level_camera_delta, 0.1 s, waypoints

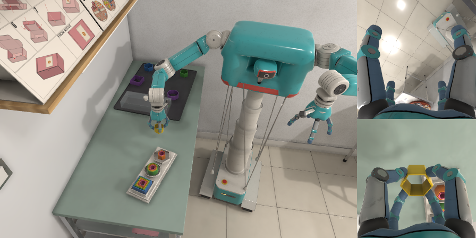R -95 956 930, 1 100 0, 22 0 -98, 43, tips 0 -28 123, 28 0 123, 0 29 123, -28 0 123. L 520 705 686, 0 100 0, -95 0 33, 126, tips 0 73 123, 73 0 123, 0 -73 123, -73 0 123. Base. Camera 1929, 1 69 72, 100 -1 0

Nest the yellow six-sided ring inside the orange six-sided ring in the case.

R513504404499494500486t500512496i483500494m500484494r516500494 L499500500500500500500 B500500500
